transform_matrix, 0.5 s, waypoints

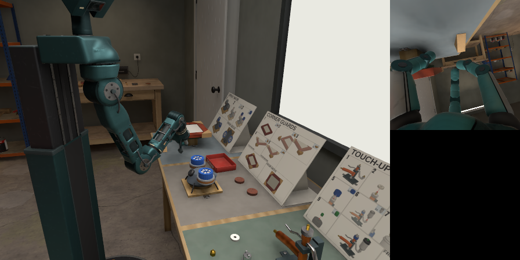R 219 456 94, -47 69 -55, -81 -10 57, 34, tips 0 -52 153, 10 6 153, -11 6 152. Base. Camera 507 -848 609, -12 94 -33, 99 13 0
matrix: -0.336 -0.815 -0.473 0.219 -0.720 -0.102 0.686 0.456 -0.607 0.571 -0.552 0.094; gripper: 0.034; thumb: 0.000 -0.052 0.153; index: 0.010 0.006 0.153; middle: -0.011 0.006 0.152
base: 0.000 0.000 0.000

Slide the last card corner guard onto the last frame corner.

matrix: 0.186 -0.941 -0.281 0.147 -0.765 -0.319 0.560 0.491 -0.617 0.111 -0.779 0.083; index: 0.011 0.006 0.153; middle: -0.010 0.005 0.153
